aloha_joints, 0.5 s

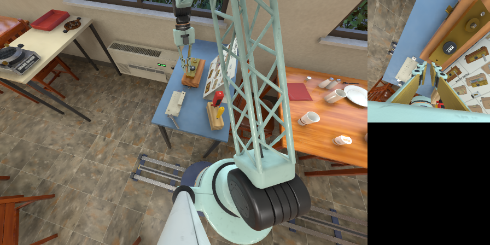R joints -18 53 83 -1 65 2, 781 238 149, -33 -12 -94, 28 -96 2, 13. Torso joints 235. Base. Camera 41 213 793, 43 3 -90, 6 -100 0
[-0.313, 0.924, 1.440, -0.013, 1.138, 0.040, 0.08, 0.235, 0.000, 0.000, 0.000]

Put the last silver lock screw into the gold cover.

[-0.318, 0.760, 1.817, 0.122, 0.636, 0.736, 0.08, 0.235, 0.000, 0.000, 0.000]
